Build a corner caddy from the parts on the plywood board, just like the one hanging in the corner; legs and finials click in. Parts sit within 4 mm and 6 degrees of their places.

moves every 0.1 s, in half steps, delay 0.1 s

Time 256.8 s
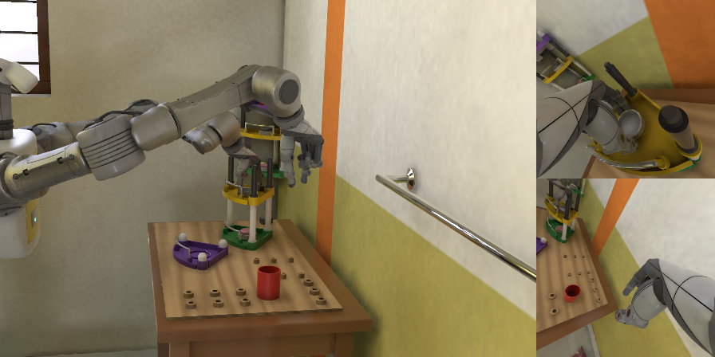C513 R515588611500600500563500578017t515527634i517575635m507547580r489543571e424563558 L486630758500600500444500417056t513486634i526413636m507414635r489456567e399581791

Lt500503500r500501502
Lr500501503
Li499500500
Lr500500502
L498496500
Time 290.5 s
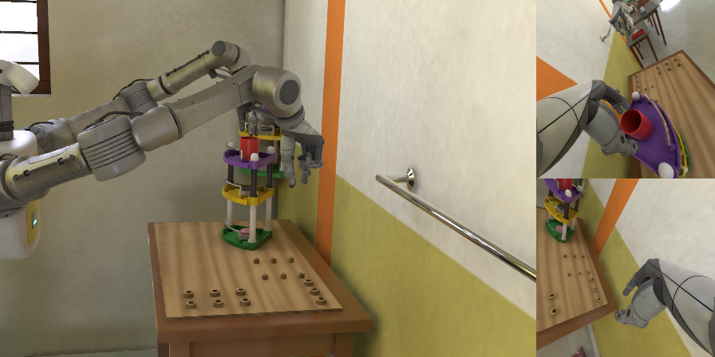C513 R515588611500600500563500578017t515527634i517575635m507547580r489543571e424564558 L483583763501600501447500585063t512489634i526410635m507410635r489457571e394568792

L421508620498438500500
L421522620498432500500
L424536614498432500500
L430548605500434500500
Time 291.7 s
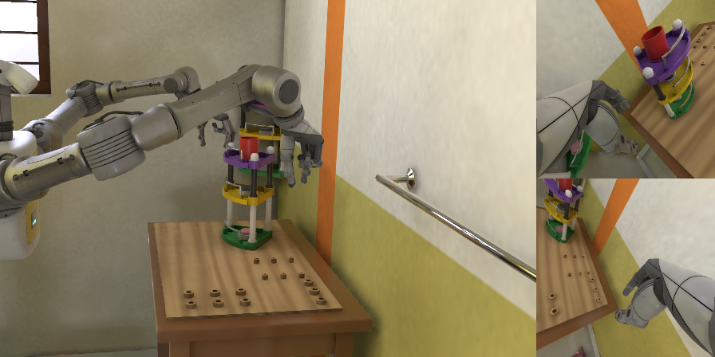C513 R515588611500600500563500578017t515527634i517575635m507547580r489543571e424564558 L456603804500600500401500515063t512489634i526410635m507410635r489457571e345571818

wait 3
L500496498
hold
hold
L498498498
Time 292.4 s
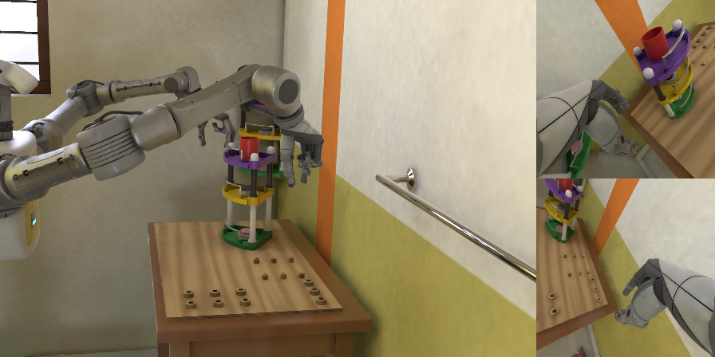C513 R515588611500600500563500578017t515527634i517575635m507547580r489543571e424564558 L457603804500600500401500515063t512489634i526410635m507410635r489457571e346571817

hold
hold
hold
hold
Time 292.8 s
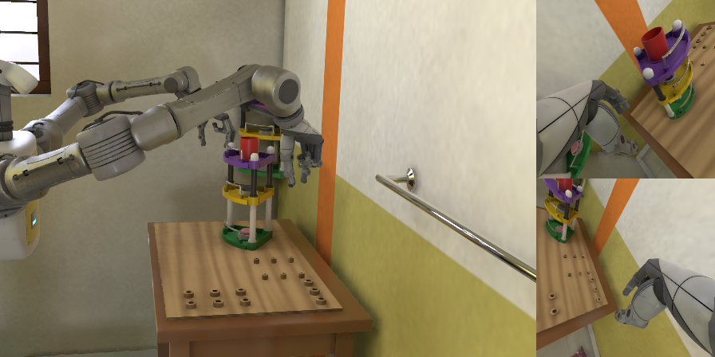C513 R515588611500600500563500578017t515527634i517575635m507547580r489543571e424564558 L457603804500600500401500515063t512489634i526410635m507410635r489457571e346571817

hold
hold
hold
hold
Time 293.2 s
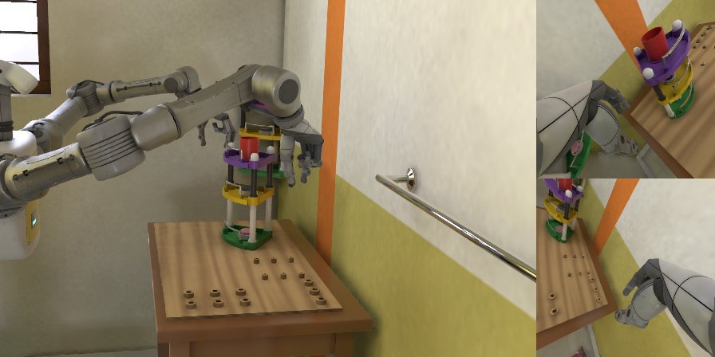C513 R515588611500600500563500578017t515527634i517575635m507547580r489543571e424564558 L457603804500600500401500515063t512489634i526410635m507410635r489457571e346571817

done
